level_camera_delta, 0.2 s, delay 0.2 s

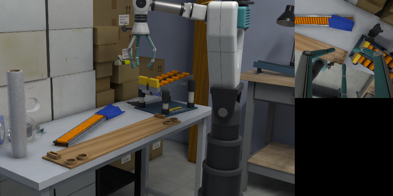R -28 300 1874, 0 100 0, 71 0 70, 69, tips 0 -41 199, 35 21 199, -35 21 199. Base. Camera 1307, 1 24 97, 100 -2 0

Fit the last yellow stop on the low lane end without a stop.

done
